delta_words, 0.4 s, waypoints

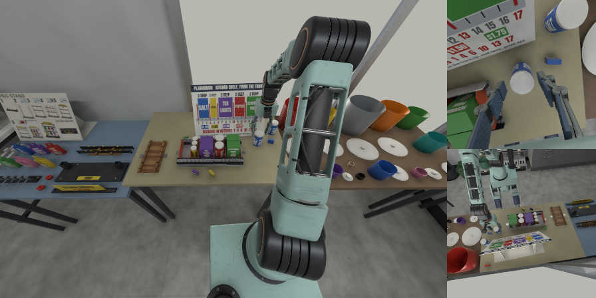R 198 572 583, 1 100 -1, 100 -1 1, 62. Base. Camera 1476, 0 78 62, 100 0 0

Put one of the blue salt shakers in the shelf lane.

R down 1 tipaway 0 close 21
